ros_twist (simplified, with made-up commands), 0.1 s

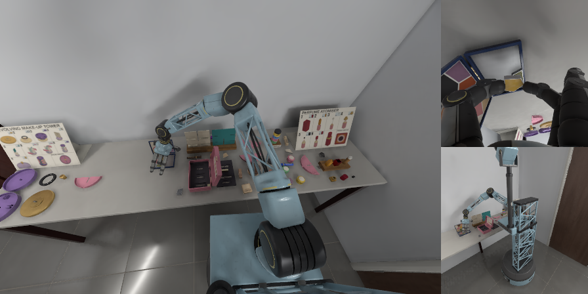R 607 565 865, -10 31 -95, -97 16 15, 32, tips 0 -29 157, 30 110 169, 0 26 161, -30 106 171. Base. Camera 16 199 1704, 63 -3 -78, -5 -100 0

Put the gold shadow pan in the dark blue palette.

twist: {linear: {x: 0.064, y: 0.052, z: -0.062}, angular: {x: -0.01, y: 0.01, z: -1.21}}
gripper: {position: 0.017}
thumb: {thumb_x: 0.000, thumb_y: 0.000, thumb_z: 0.000}
index: {index_x: 0.000, index_y: 0.000, index_z: 0.000}
middle: {middle_x: 0.000, middle_y: 0.000, middle_z: 0.000}
ring: {ring_x: 0.000, ring_y: 0.000, ring_z: 0.000}
cmd_vel: {linear: {x: 0.000, y: 0.000}, angular: {z: 0.00}}
